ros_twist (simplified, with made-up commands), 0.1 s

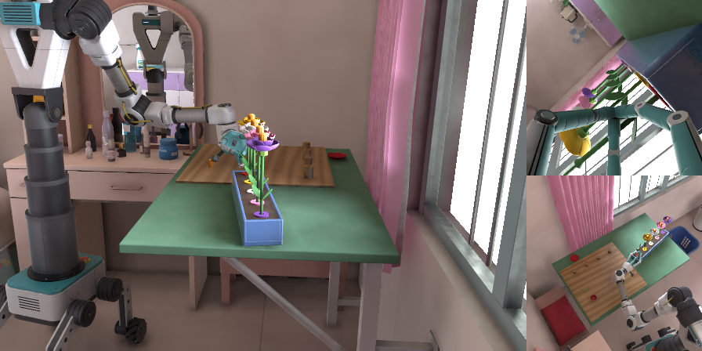R -32 -720 897, -89 -46 -1, 45 -85 -29, 0, tips 0 -4 198, 4 2 199, -6 3 199. Base. Camera -1362 -1177 1253, 92 27 -28, 28 -96 2

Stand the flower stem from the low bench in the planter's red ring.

twist: {linear: {x: 0.002, y: 0.009, z: 0.005}, angular: {x: 0.09, y: 0.03, z: 0.00}}
gripper: {position: 0.011}
thumb: {thumb_x: 0.000, thumb_y: -0.052, thumb_z: 0.028}
index: {index_x: 0.055, index_y: 0.029, index_z: 0.032}
middle: {middle_x: -0.059, middle_y: 0.031, middle_z: 0.035}
cmd_vel: {linear: {x: 0.000, y: 0.000}, angular: {z: 0.00}}
